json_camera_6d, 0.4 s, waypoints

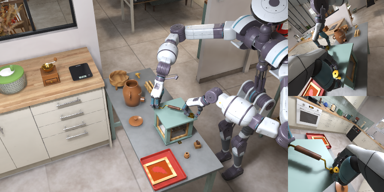R 94 57 1882, 2 75 66, -51 58 -64, 17, tips 19 40 152, 33 77 154, 9 78 154. L 321 118 1809, 2 75 66, 91 26 -32, 34, tips 21 -30 154, 34 -85 154, 9 -85 154. Base. Camera 1514, -1 -75 -66
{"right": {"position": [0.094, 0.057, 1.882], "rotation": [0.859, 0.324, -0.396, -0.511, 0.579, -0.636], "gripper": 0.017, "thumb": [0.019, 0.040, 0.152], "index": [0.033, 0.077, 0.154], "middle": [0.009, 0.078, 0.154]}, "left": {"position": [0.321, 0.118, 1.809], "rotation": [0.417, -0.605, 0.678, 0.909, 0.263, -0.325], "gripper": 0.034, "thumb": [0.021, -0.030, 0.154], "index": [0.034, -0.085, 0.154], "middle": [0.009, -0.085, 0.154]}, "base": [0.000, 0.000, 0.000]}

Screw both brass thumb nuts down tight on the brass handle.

{"right": {"position": [0.095, 0.057, 1.880], "rotation": [0.397, 0.604, -0.691, -0.918, 0.266, -0.294], "gripper": 0.003, "thumb": [0.023, 0.052, 0.149], "index": [0.032, 0.072, 0.152], "middle": [0.008, 0.071, 0.151]}, "left": {"position": [0.319, 0.118, 1.809], "rotation": [-0.202, -0.638, 0.743, 0.979, -0.148, 0.140], "gripper": 0.019, "thumb": [0.021, -0.038, 0.154], "index": [0.034, -0.075, 0.154], "middle": [0.009, -0.079, 0.154]}, "base": [0.000, 0.000, 0.000]}
